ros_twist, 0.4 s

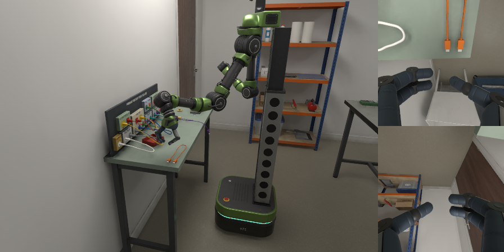R 253 -523 1051, 13 -59 -80, 98 21 1, 26, tips 0 -22 129, 12 21 130, -12 21 131. L 447 670 975, 15 26 -95, -97 20 -10, 26, tips 0 22 130, 12 -21 130, -12 -21 130. Base. Camera 32 1762 1544, 24 -90 -37, -97 -25 0

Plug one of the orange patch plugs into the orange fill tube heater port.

right_twist: {linear: {x: 0.000, y: 0.000, z: 0.000}, angular: {x: 0.00, y: 0.00, z: 0.00}}
right_gripper: {position: 0.026}
right_thumb: {thumb_x: 0.000, thumb_y: 0.000, thumb_z: 0.000}
right_index: {index_x: 0.000, index_y: 0.000, index_z: 0.000}
right_middle: {middle_x: 0.000, middle_y: 0.000, middle_z: 0.000}
left_twist: {linear: {x: 0.002, y: 0.000, z: -0.001}, angular: {x: -0.01, y: 0.00, z: 0.00}}
left_gripper: {position: 0.027}
left_thumb: {thumb_x: 0.000, thumb_y: 0.000, thumb_z: 0.000}
left_index: {index_x: 0.000, index_y: 0.000, index_z: 0.000}
left_middle: {middle_x: 0.000, middle_y: 0.000, middle_z: 0.000}
cmd_vel: {linear: {x: -0.018, y: -0.075}, angular: {z: -0.001}}
